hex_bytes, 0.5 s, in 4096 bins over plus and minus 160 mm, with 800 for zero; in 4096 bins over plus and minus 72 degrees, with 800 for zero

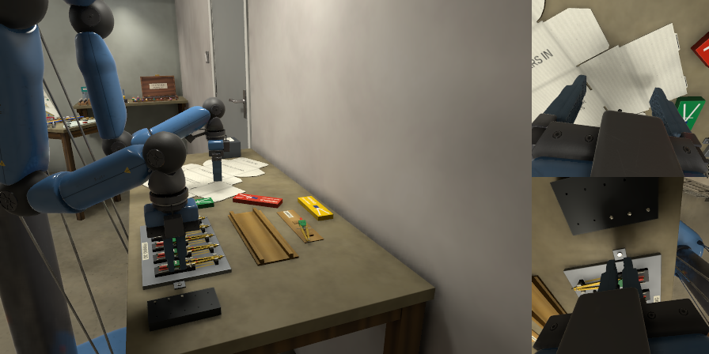R -182 383 634, 0 100 1, -95 0 -32, 11. L -174 383 1216, 0 100 0, 13 0 -99, 94. Base. Camera 441, 0 31 95, 100 2 0

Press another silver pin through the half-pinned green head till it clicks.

B3A7F98C4800800800E1A800800800800800800000800800800
